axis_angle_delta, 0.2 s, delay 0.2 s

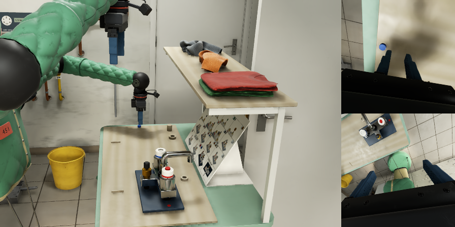R 537 -95 1376, 0 0 -100, 0 -100 0, 110. L 530 610 901, 0 0 -100, 18 -98 0, 32. Camera 713 -1147 1593, -2 94 -35, 100 3 3

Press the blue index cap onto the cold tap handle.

right position: 0.1 0.0 0.0; rotation: 0.52 0.70 0.49 0.1
left position: -0.9 4.2 -1.6; rotation: 0.82 -0.49 0.30 0.4
